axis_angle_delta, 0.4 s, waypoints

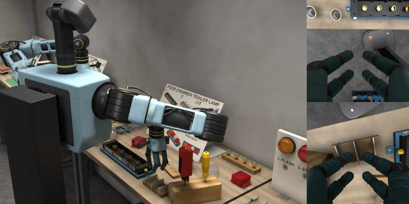R 328 -155 962, 0 0 -100, 44 90 0, 14, tips 19 -15 131, 19 15 131, -19 15 131, -19 -15 131. L 331 263 1194, 0 -1 -100, -25 -97 0, 14, tips 19 15 131, 19 -15 131, -19 -14 131, -19 15 131. Base. Camera -641 -935 1666, 73 60 -33, 63 -77 -1

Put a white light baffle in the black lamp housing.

right position: 0.0 0.0 -1.3; rotation: 0.02 0.00 1.00 11.2; gripper: 1.4; thumb: 0.0 0.0 0.0; index: 0.0 0.0 0.0; middle: 0.0 0.0 0.0; ring: 0.0 0.0 0.0
left position: 0.1 0.0 0.0; rotation: 0.68 -0.45 0.57 0.5; gripper: 1.4; thumb: 0.0 0.0 -0.1; index: 0.0 -0.1 0.0; middle: 0.0 -0.1 0.0; ring: 0.0 0.1 0.0
